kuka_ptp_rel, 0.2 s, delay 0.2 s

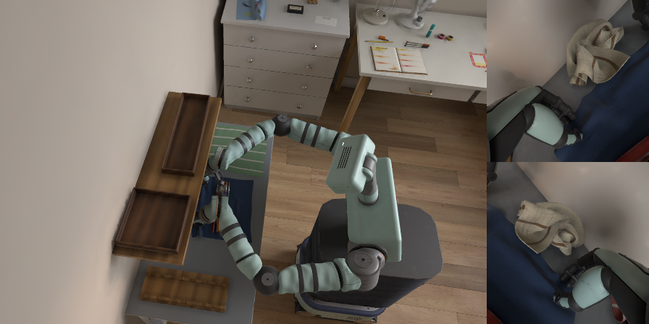R joints 105 44 -71 71 86 -80 74, 738 -105 813, -4 0 -100, 100 5 -4, 17, tips 12 24 104, 18 54 105, 3 54 105. L joints 100 39 -61 74 81 -97 90, 719 78 814, -4 0 -100, -99 -10 4, 16, tips 13 -25 105, 18 -53 105, 4 -54 105. Torso joints 84. Base. Camera 523 629 2111, 3 -55 -83, -99 -12 4

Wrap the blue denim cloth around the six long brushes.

R: PTP_REL {A1 0.00, A2 -0.03, A3 0.00, A4 -0.05, A5 0.00, A6 0.01, A7 -0.03}
R: GRIP(16.3)
R: SET_thumb({thumb_x -0.1, thumb_y 1.7, thumb_z -0.9})
R: SET_index({index_x 0.0, index_y -2.2, index_z -0.1})
R: SET_middle({middle_x 0.0, middle_y -2.3, middle_z -0.4})
L: PTP_REL {A1 0.04, A2 -0.02, A3 0.01, A4 -0.02, A5 0.05, A6 -0.04, A7 0.01}
L: GRIP(15.0)
L: SET_thumb({thumb_x 0.3, thumb_y -4.1, thumb_z -0.6})
L: SET_index({index_x 0.0, index_y 1.7, index_z -0.2})
L: SET_middle({middle_x 0.0, middle_y 2.7, middle_z -0.1})
